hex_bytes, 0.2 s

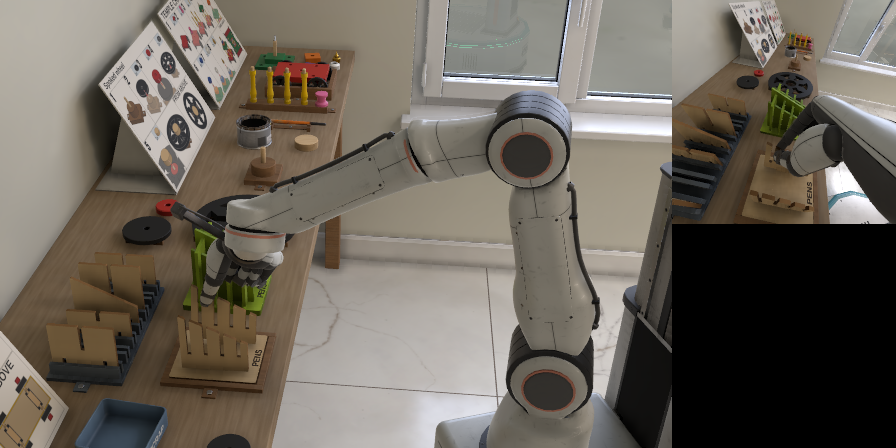R -205 909 1270, -43 90 6, 23 4 97, 0, tips 21 56 176, 24 76 178, 9 64 89, -14 61 80, -31 60 72. Base. Camera 1023, 1 52 86, 100 -1 0

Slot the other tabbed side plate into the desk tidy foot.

8037C88267927CC7CDFFF800800800800800800800800800800800800800800800800800800
